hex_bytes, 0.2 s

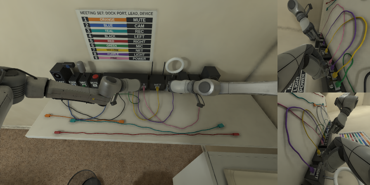R 201 537 527, 1 72 70, -99 -6 9, 11, tips 15 32 134, 16 70 135, 7 47 74, -11 44 70. L -23 538 540, 3 71 71, -100 8 -4, 8, tips 16 -33 134, 17 -68 135, 7 -47 75, -11 -44 68. Base. Head 0 47. Camera 633, 0 73 68, 100 0 0

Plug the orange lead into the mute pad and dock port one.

8208217D58A67FE889E6980080080080080080080180680D80080080080F8B17B77A27F5798EE380080080080080080080480A814800800800800800800800800
